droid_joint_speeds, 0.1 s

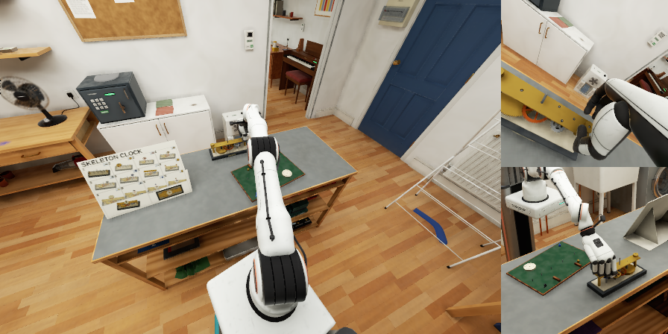R joints 26 66 39 0 46 -32, 866 -338 85, 0 0 -100, 97 -23 0, 16, tips 24 39 156, 25 91 157, 9 62 105, -14 57 94, -31 55 85. Torso joints 535. Camera 11 113 783, 60 -36 -72, -52 -86 0

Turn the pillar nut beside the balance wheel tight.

[0.03, -0.56, 1.02, 0.30, -0.52, -0.06, 0.94, 0.000, 0.000, 0.000, 0.000, 0.000, 0.000, 0.000, 0.000, 0.000, 0.000, 0.000, 0.000, 0.000, 0.000, 0.000, -0.001]
